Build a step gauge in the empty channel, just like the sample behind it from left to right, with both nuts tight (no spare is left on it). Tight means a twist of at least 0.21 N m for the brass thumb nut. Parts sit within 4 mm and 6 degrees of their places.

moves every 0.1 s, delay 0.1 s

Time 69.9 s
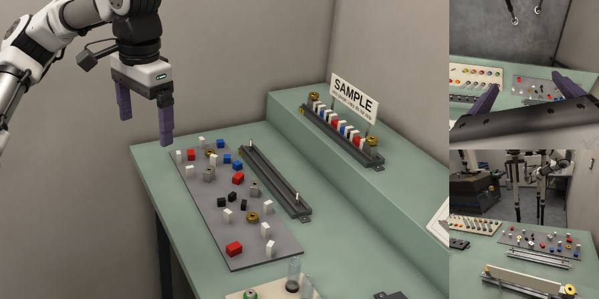C532 R467608435499600500432500573110e405588487

hold
B505500500
B517499500
B534497500
B548496500
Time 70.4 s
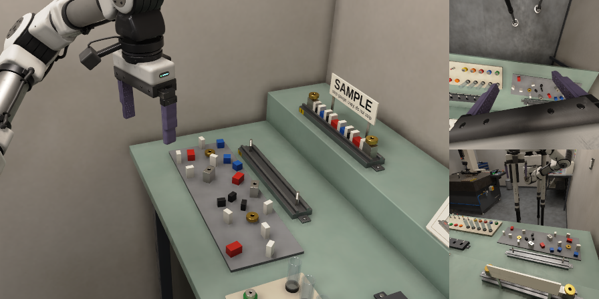C532 R469608437500600500432500573110e406588488

B556495500
B556495500
B549496500
B535497500
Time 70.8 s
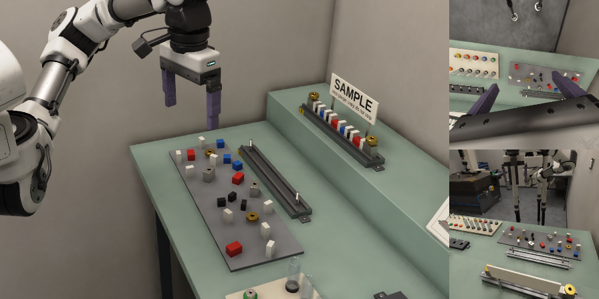C532 R488608451499600500432500573110e423588501

B518499500
hold
hold
hold
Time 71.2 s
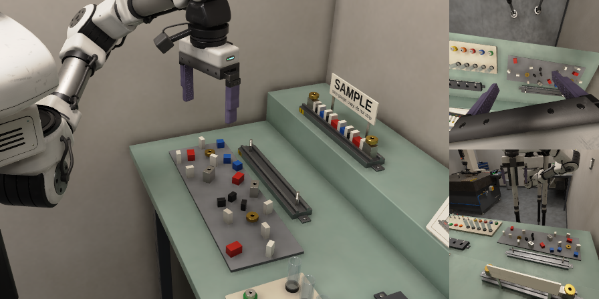C532 R493608455499600500432500573110e431588507

hold
hold
hold
R500504504500496500460
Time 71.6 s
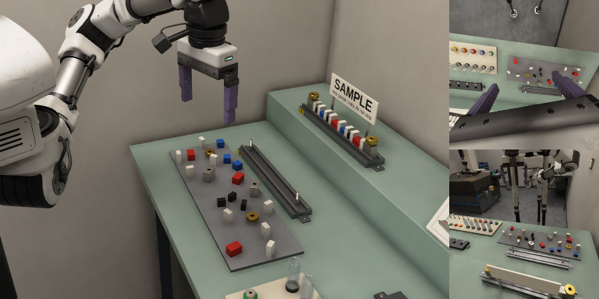C532 R493608455499600500432500573110e430588507

R500510510500490500460
R500518520500479500460
R499524528500468500500
R499528531500459500460
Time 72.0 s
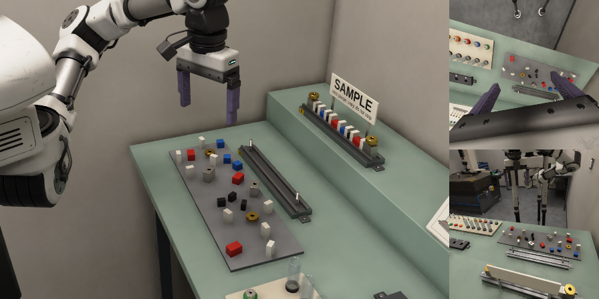C532 R493613461499600500418500558098e427589508

R499527531500455500460
R500526529500454500460
R500524527500454499470e473491495
R500523525500454499500e476490494
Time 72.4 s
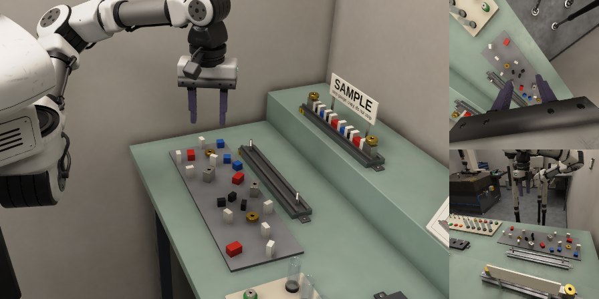C532 R492625473499600499400499499040e415589508

R499521525500453500500e484503500
R499521524500453500500e489508503
R500521524500453500500e491512505
R500521523500453500500e491511504
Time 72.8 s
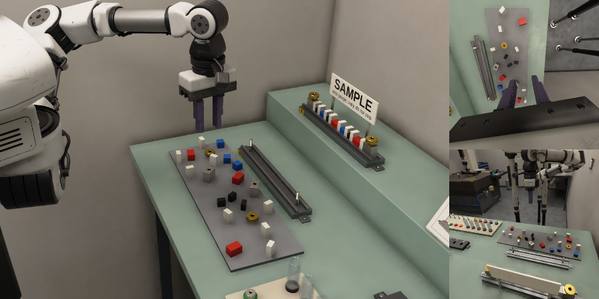C532 R492633483500600499422499438032e408589508

R500521523500454499500e491506501
R499521524501454499500e492510503
R499520524501453500500e493511504
R499522523500453500500
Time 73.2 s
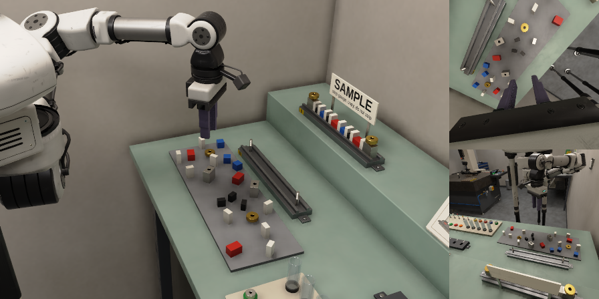C532 R492642492500600500476500403032e404592509

R500523524500453500500
R499524525500454500500e495511503
R499526526500454499500e496517505
R500530526500454499500e496514504
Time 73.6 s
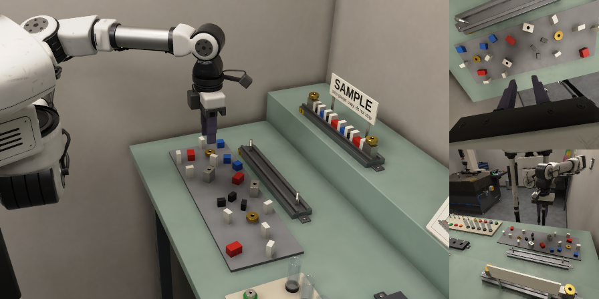C532 R491652502500600500540500408032e402595510

R500532527500454500500e498507502
R499535525500460500500e500509503
R499538523500468500500
R499538517500482500500
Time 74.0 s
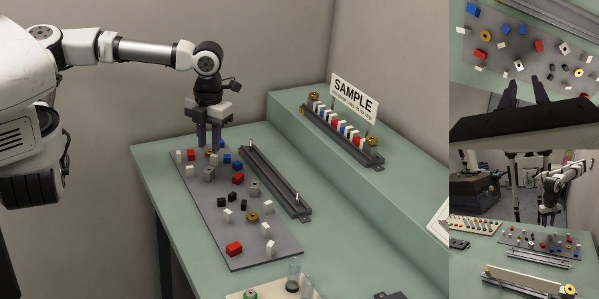C532 R491665512500600500585500447032e401600511

R500535511500493500500
R500525506
R500516502
R500507500
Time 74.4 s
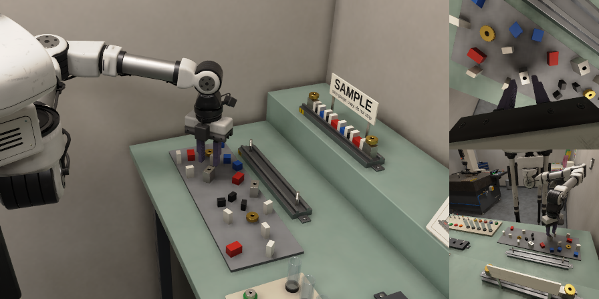C532 R491678516500600499590500457032e402606513

hold
R500500500
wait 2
R500504499500501500500
R499509498500502500500
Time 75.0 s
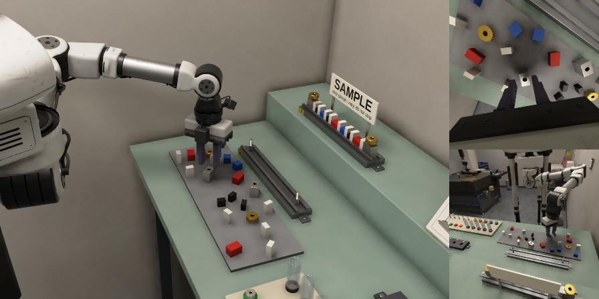C532 R491679516500600500590500457032e402607513

R499515498
R500517499
R500514500
R500509500
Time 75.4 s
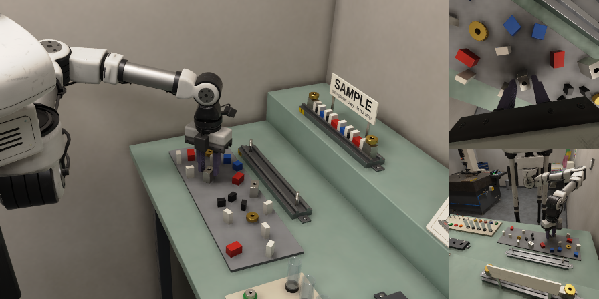C532 R491685515500600499589500455032e402609514

hold
hold
hold
R500500500501500500478
hold
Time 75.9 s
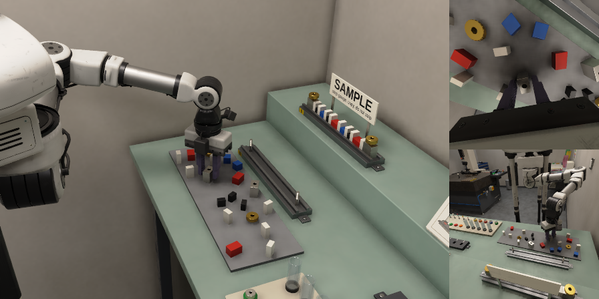C532 R491687515500600499589500455032e402610514

hold
hold
hold
hold
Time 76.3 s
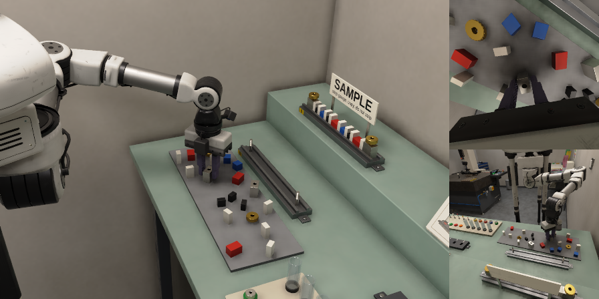C532 R491687515500600500589500455021e402610514

R500499500
R500492500
R500483500
R502470502500497500500
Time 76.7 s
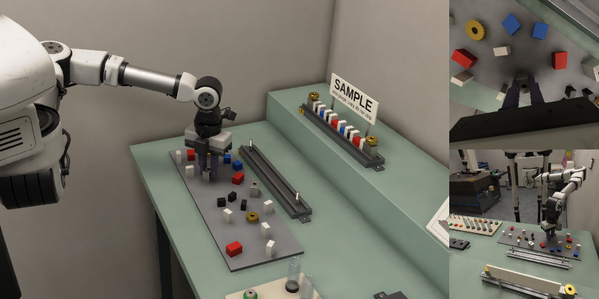C532 R491686515500600500589500455020e402610514

R506463505499491500500
R517466516499481499500
R528477527500471500500
R538488535500462500500
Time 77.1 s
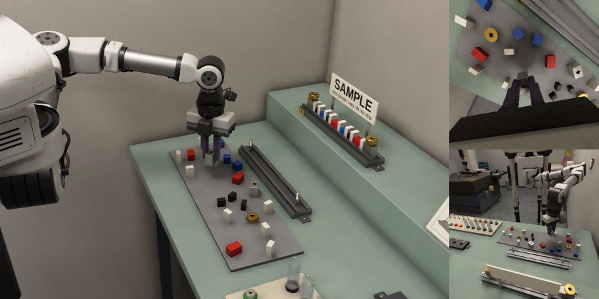C532 R493673518500600500594500467020e404604513

R542495539500458500500
R542499539500460499500
R539500537501467499500
R533502532501480499500
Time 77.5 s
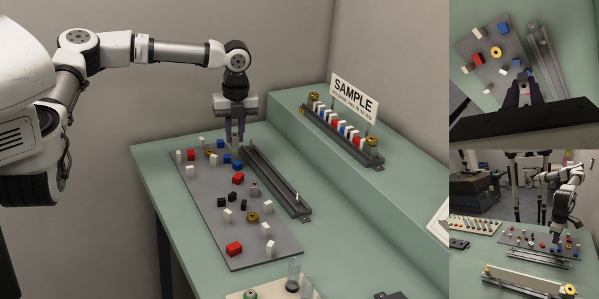C532 R509670533500600499598501521020e422603513

R526504525501491500500
R516507516
R509508508
R503505504
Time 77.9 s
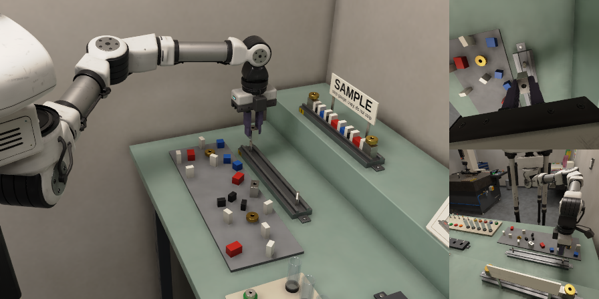C532 R520672543499600499592501539020e436607512

hold
hold
hold
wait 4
R498502504
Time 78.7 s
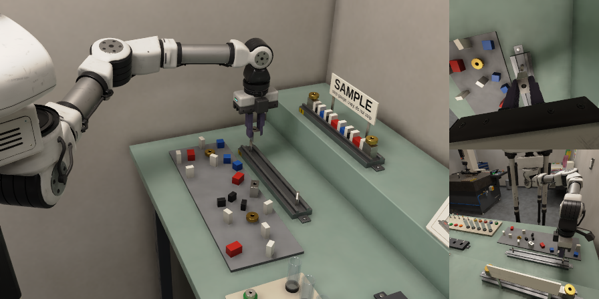C532 R521673544500600500592500539020e437608512

R495503508
R494505510
R496505507
R498506504
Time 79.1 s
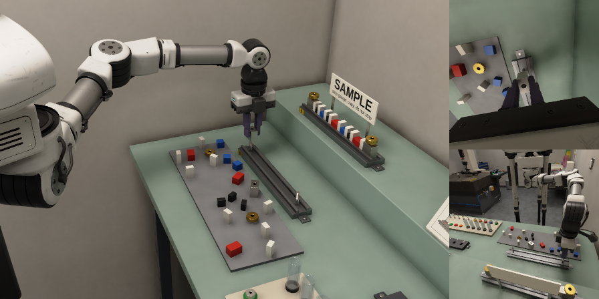C532 R519675547500600500592500539020e436609513

R500507502
R500512501
R500518501
R500526501500500500500
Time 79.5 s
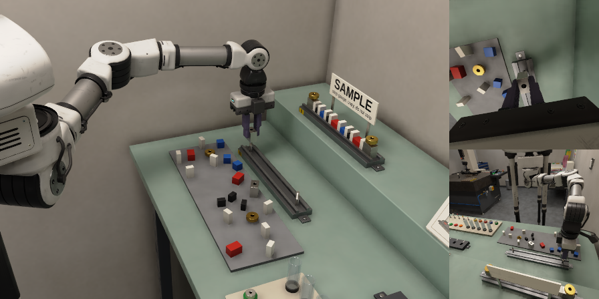C532 R519676548500600500592500539020e436610513

R500531500
R500516500
R500506499
R500504500
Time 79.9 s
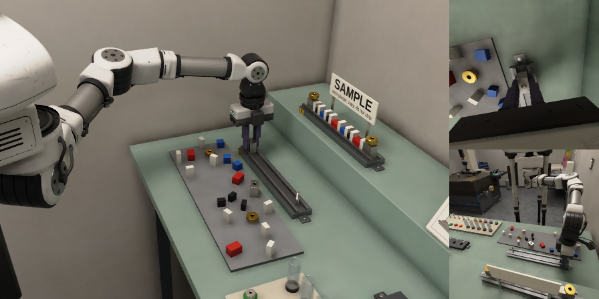C532 R519685548500600500592500539020e436614513

hold
hold
R500501500500500500515
R500501500500500500512
hold
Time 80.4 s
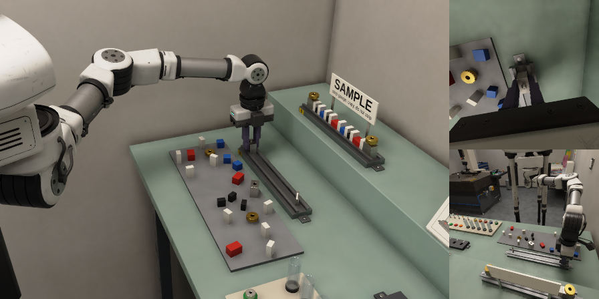C532 R519685548500600500592500539020e436614513

hold
hold
hold
R500496500
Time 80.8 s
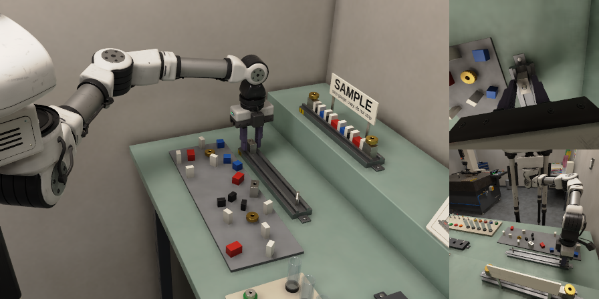C532 R519686548500600500592500539032e436614513

R500488500
R494479496
R485474489
R472477479e464483503
